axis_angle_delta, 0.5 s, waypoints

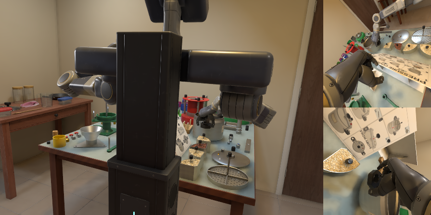R 685 -12 123, 43 1 -90, -5 100 -1, 49, tips 15 3 125, 15 90 126, 7 43 74, -10 41 63, -22 39 57. L 370 230 358, 0 0 -100, -79 62 0, 24, tips 15 -19 124, 15 -74 125, 6 -43 75, -10 -40 66, -21 -39 59. Base. Camera -602 -225 493, 91 35 -21, 37 -93 4

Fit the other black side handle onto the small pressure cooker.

right position: -0.2 -0.1 2.3; rotation: 0.23 -0.42 -0.87 0.9; gripper: 4.9; thumb: 0.1 -0.1 0.0; index: 0.0 0.0 0.0; middle: 0.0 0.0 -0.1; ring: 0.0 -0.1 0.3; little: 0.0 0.0 0.1
left position: -0.1 0.0 0.0; gripper: 2.5; thumb: 0.0 0.0 0.0; index: 0.0 0.0 0.0; middle: 0.0 0.0 0.0; ring: 0.0 0.0 0.1; little: 0.0 0.0 0.0
base: 0.0 0.0 0.0
